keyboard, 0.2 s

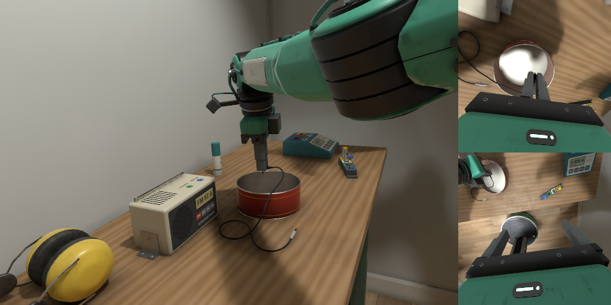R 279 -64 793, 0 100 0, 47 0 88, 110. L 58 231 705, 6 99 16, 32 -17 93, 6. Camera 325, -2 27 96, 100 7 0

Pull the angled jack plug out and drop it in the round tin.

L> f34 x6
